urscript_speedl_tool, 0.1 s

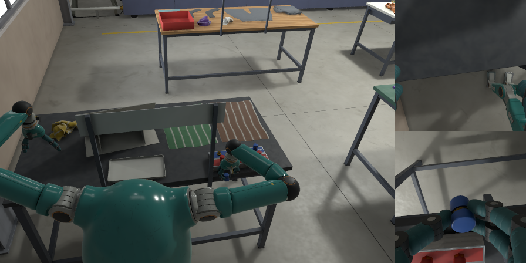R 178 1124 1071, -3 98 19, -99 0 -14, 15, tips 0 -16 144, 12 16 146, -12 16 146. L -679 948 1053, 0 99 13, 100 0 1, 126, tips 0 75 145, 12 -74 147, -12 -74 147. Base. Camera 1214, 2 62 78, 100 -3 0

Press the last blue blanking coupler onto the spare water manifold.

speedl(in_tool([-0.088, -0.159, -0.010, -0.02, -0.14, -0.10]), a=5) # right
rq_move(255) # right
set_thumb([0.000, 0.000, 0.000]) # right
set_index([0.000, 0.000, 0.000]) # right
set_middle([0.000, 0.000, 0.000]) # right
speedl(in_tool([0.000, 0.000, 0.000, 0.00, 0.00, 0.00]), a=5) # left
rq_move(0) # left
set_thumb([0.000, 0.000, 0.000]) # left
set_index([0.000, 0.000, 0.000]) # left
set_middle([0.000, 0.000, 0.000]) # left
set_base([0.000, 0.000, 0.00])
